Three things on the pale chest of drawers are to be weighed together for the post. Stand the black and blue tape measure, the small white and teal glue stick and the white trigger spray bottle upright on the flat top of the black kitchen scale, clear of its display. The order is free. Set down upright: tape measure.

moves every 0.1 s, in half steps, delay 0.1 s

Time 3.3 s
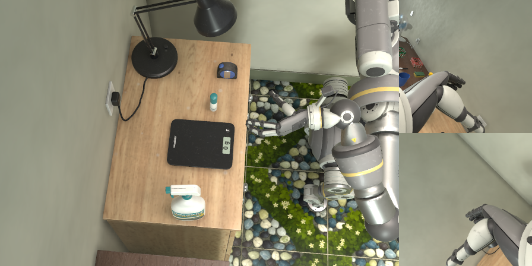C568 R549793472433497425425505566081t513490603i518589604m503590605r489590602l476588586e585819561 L538800385421519559560499580081t513510603i518411604m503411605r489410602l476412586e617838322

hold
R498502498502498502500t500503501i500497501m500496500r500496500l500497501
R493508495508498501500t500507501i500493501m500493500r500493500l500495503
R489516487514496502500t500510501i500490501m500490500r500490500l500493504
R484522482521492506500t500511500i500490500m500489500r500490500l500494503
R481530478527490507500t500511500i500490500m500489500r500489500l501494503
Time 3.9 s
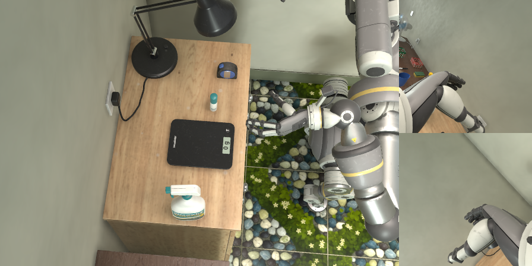C568 R548795470435500424424500565073t513496605i518581606m503583605r490583602l476583588e585819561 L538800385421519559560499580081t513510603i518411604m503411605r489410602l476412586e617838322

R481536478531488509500t500511500i500490500m500489500r500489500l501493502
R483538476533486510500t500506500i500498500m500498500r500494500l500492502
R483538476533486508500t501519498i500491499m500495499r500495500l500493501
R485536475533486508500t500501500i500499500m500498500r500499500l499501499
R487536475533488508500t500504500i500497500r500498500l499500498
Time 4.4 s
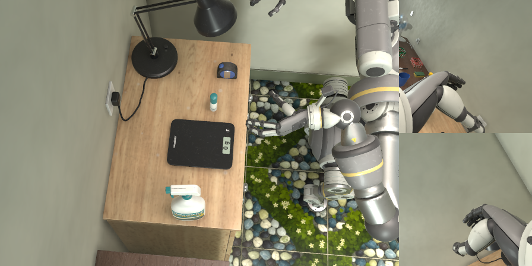C568 R543805463444519419418474551040t513516604i518567605m503570605r490569602l478568593e584824562 L538800385421519559560499580081t513510603i518411604m503411605r489410602l476412586e617838322

R489538477533488508500t499494500m500498500l499501498
R490540479533486508500t500497500l500500499e502502502
R490538481533486510500m500499500
R490538481533486510500
R492540479533486508500
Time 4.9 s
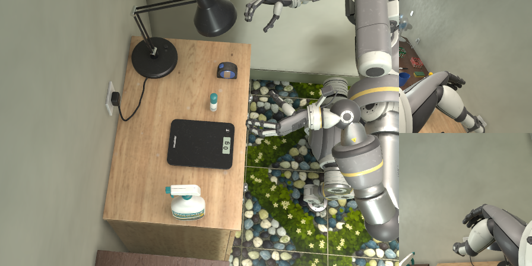C568 R541816457451539422417453530043t513512604i518567605m503567605r490568602l477570592e583825562 L538800385421519559560499580081t513510603i518411604m503411605r489410602l476412586e617839322

R492542481533486508500
R492542481533486508500
R490544483533486508500
R490544483533486508500
R490546485533486508500e497490494
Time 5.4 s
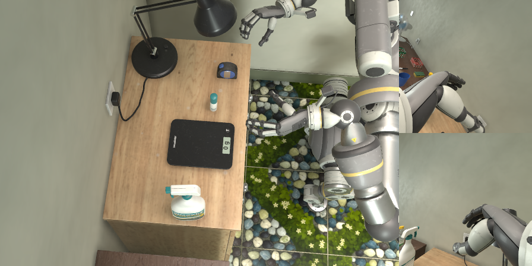C568 R539827453456556430419442505043t513512604i518567605m503567605r490568602l477570592e582826561 L538800385421519559560499580081t513510603i518411604m503411605r489410602l476412586e617838322

R490546485533486508500
R490548485533486508500
R488552485533486508500
R486552485533488508500
R486554485533488508500
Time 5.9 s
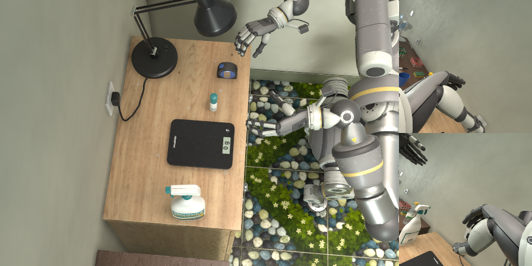C568 R535842449458573446426438474043t513512604i518567605m503567605r490568602l477570592e580825559 L538800385421519559560499580081t513510603i518411604m503411605r489410602l476412586e617838322

R487556487533486508500
R487558487533486506500e486486479
R487558487533486506500
R487558487533486508500
R485560488533486508500
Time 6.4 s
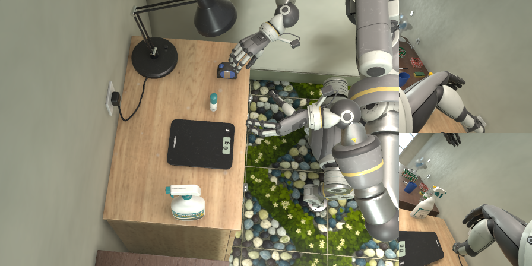C568 R532857446458583464436445447043t513512604i518567605m503567605r490568602l477570592e576823553 L538800385421519559560499580081t513510603i518411604m503411605r489410602l476412586e617838322

R483562488533486508500
R485560488533486508500
R485560490533486508500
R485560490533486508500e477480456
R483558490535486506500e479478452
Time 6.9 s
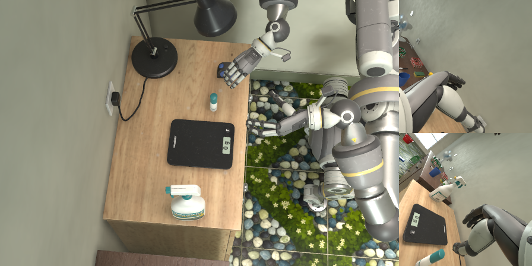C568 R527874443454587485449460424043t513512604i518567605m503567605r490568602l477570592e570821544 L538800385421519559560499580081t513510603i518411604m503411605r489410602l476412586e617838322

R483554490535486506500e478482450
R487552491533486508500e481486452
R487550493533486508500e481494454
R485540496531486507500e484502462
R489534495527488505500e486502467
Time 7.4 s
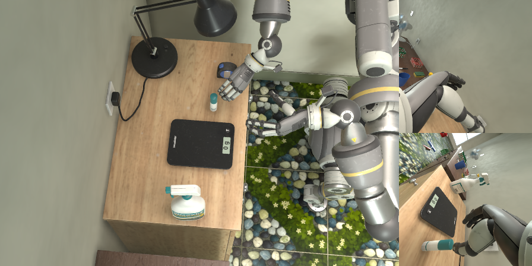C568 R523888442448585506462483409043t513512604i518567605m503567605r490568602l477570592e564817531 L538800385421519559560499580081t513510603i518411604m503411605r489410602l476412586e617838322

R492526497523490505500
R494518499519492506500
R496510500515494504500
R496506500510496503500
R498504500506498501500
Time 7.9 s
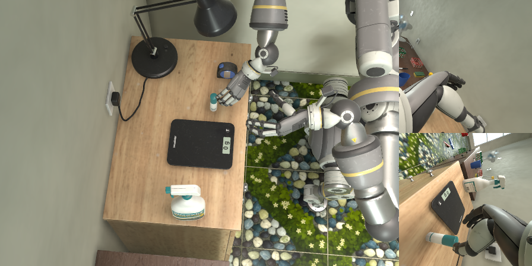C568 R521893442443580516470498405043t513512604i518567605m503567605r490568602l477570592e562816523 L538800385421519559560499580081t513510603i518411604m503411605r489410602l476412586e617838322

hold
hold
R490512501
R478526504
R469540508e487548510
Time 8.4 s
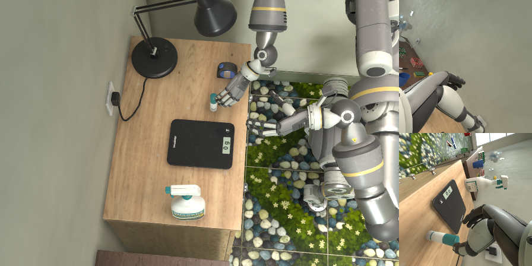C568 R520895442442580518470500404043t513512604i518567605m503567605r490568602l477570592e562816522 L538800385421519559560499580081t513510603i518411604m503411605r489410602l476412586e617838322

R465544510e487558513
R469542512e491548509
R477534509e494532503
R483526506e496522500
R486518504e496516498
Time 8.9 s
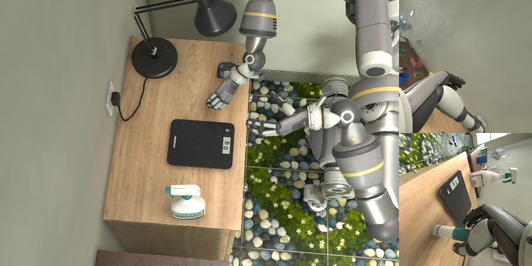C568 R512906444442580518470500405043t513512604i518567605m503567605r490568602l477570592e559827523 L538800385421519559560499580081t513510603i518411604m503411605r489410602l476412586e617838322

R494510501e498508500
Re500502500
hold
hold
Rt500502500i500498500m500498500r500498500
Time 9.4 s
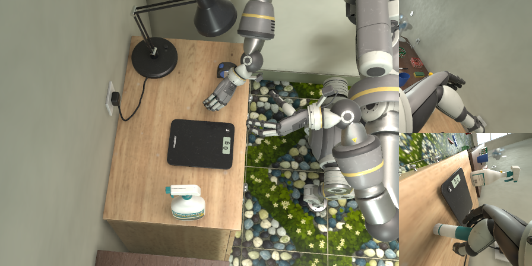C568 R511907444442580517470499404043t513512604i518567605m503567605r490568602l477570592e559829523 L538800385421519559560499580081t513510603i518411604m503411605r489410602l476412586e617838322

Rt500505500i500495500m500495500r500495500l500497500
Ri500495500r500495500
Rt500504500i500495500m500495500r500495500l500497500
Rt500504500i500495500m500495500r500495500l500497500
Rt500504500i500494500m500495500r500495500
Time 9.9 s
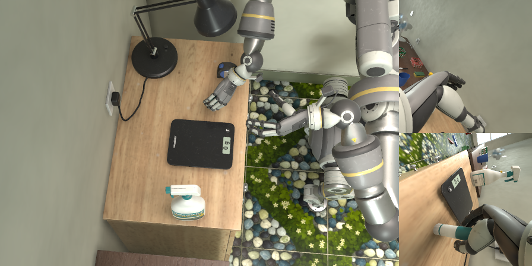C568 R511907444442580517470500404032t513517604i518561605m503562605r490562602l477566592e559829523 L538800385421519559560499580081t513510603i518411604m503411605r489410602l476412586e617838322

Rt500504500i500494500m500495500r500495500l500497500
Rt500504500i500494500m500495500r500495500l500497500
Rt500504500i500494500m500495500r500495500
Rt500499500i500499500m500495500r500495500l500497500
Rm500495500r500495500l500497500
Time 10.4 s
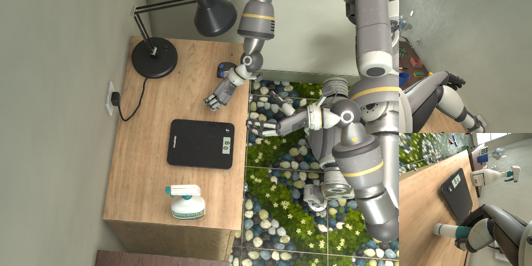C568 R511907444442580517470499404021t513520605i518554606m504554605r490554602l477562592e559829523 L538800385421519559560499580081t513510603i518411604m503411605r489410602l476412586e617838322

Rm500495500r500494500l500496500
Rm500495500r500494500l500495500
Rt500504499i500497499m500500499r500496500l500494500
Rt500510498i500495499m500500499l500492500
Rt500508499i500496499l500492499
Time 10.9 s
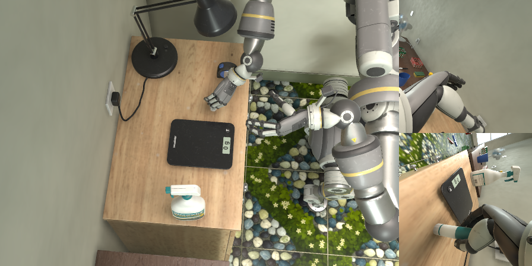C568 R511907444442580517470500404020t513519604i518554605m503550605r490546602l477555592e559829523 L538800385421519559560499580081t513510603i518411604m503411605r489410602l476412586e617838322

R500498500t500507499i500495499
R500488500502502500500t501507498m500497499
R500476496502506500500t501508498i499494498l500499500
R500466484500514500500t501509498i499492498m500496499r500499500l500499500
R500460468498524500500m500497499e493494471
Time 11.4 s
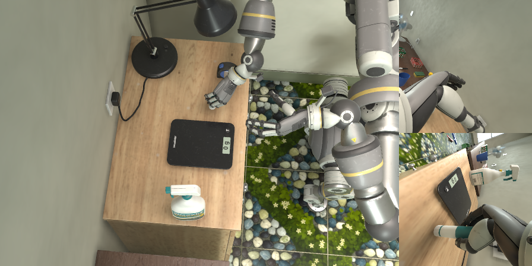C568 R511904444443580520467500406018t513521604i518554606m503550605r490546602l477548591e559827522 L538800385421519559560499580081t513510603i518411604m503411605r489410602l476412586e617838322

R490458445500530500500e486506445
R474464426500534498500
R449474423500530500500
R432486431500526502500e490528407
R422496450500520500500t501510498l500499500e490556431
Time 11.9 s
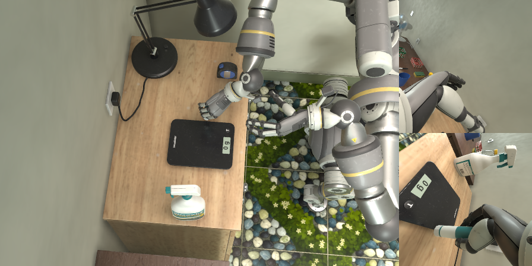C568 R503895428451580534443500418018t513521604i517553606m503549605r490545602l477547591e556827505 L538800385421519559560499580081t513510603i518411604m503411605r489410602l476412586e617838322

R424504466500514500500t501511498e492568451
R434506481500508502500t501513497i500491497e498562462
R446508488500506502500m500497499e502550468
R461508492e503538475
R475514495e502530484
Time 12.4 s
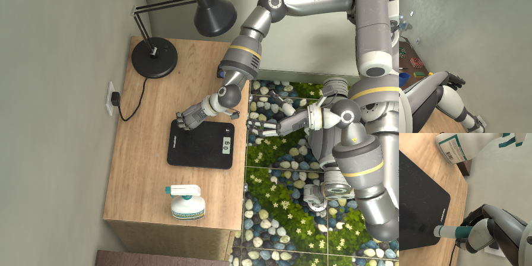C568 R487896420455580539434500424017t512521604i518553606m503549605r490545602l476546591e555841490 L538800385421519559560499580081t513510603i518411604m503411605r489410602l476412586e617838322

R486508500
hold
R500498500
hold
R500502500500502500500
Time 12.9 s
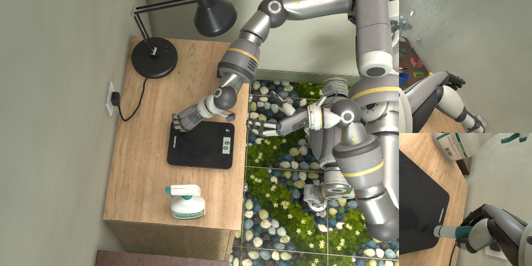C568 R484897420454580539435500424017t512521604i518553606m503549605r490545602l476546591e556845488 L538800385421519559560499580081t513510603i518411604m503411605r489410602l476412586e617838322

hold
R500500500498500498500
R498506500491500495500e499514510
R496512502489500493500
R496518502489500493500e499528512
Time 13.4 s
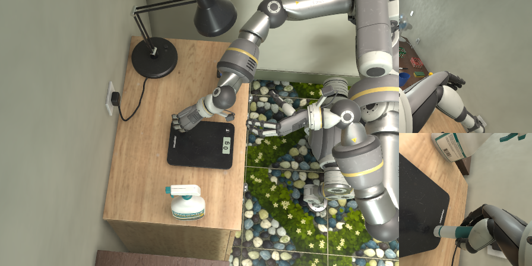C568 R484899420457582537434499425017t512521604i518553606m503549605r490545602l476546591e556846489 L538800385421519559560499580081t513510603i518411604m503411605r489410602l476412586e617838322

R498516500491500495500e501526508
R500516500
R500512500
R500510500
R500506500
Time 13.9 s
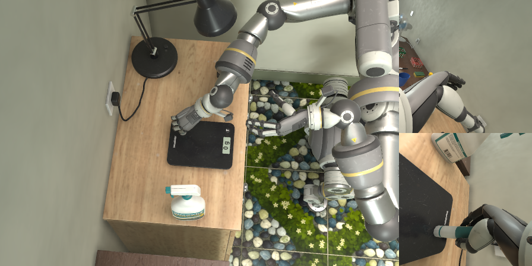C568 R484903420459585533434497425017t512521604i518553606m503549605r490545602l476546591e556851490 L538800385421519559560499580081t513510603i518411604m503411605r489410602l476412586e617838322

R500504500
hold
Rt503513497m501497499
hold
Rt502506499i499495499m500499500
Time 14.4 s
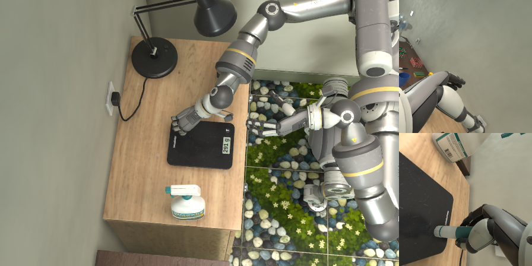C568 R484903420459585533434497425017t512521604i518553606m503549605r490545602l476546591e556852490 L538800385421519559560499580081t513510603i518411604m503411605r489410602l476412586e617838322

Rt499500500i500500501m499500500
Ri500501500m499501500r500501500l500501500
Rt500499500
Ri500501499m500501500r500502500l500502500
Rt501499500m500502500r500502500l500502500
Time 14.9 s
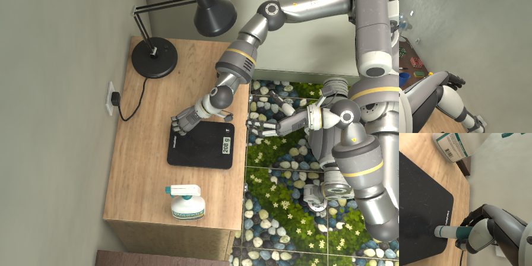C568 R484903420459585533434497425020t511520605i518555606m502550605r490546602l476547591e556852490 L538800385421519559560499580081t513510603i518411604m503411605r489410602l476412586e617839322

Rt501495500i500505500m500505500r500506500l500506500
Rt501493500i500508500m500512500r500508499l500509500
Rt500491500i500510500m501514500r500516500l499514501
Rt500491500i500510500m501514500r500518500l500514501
Rt500494500l500512500
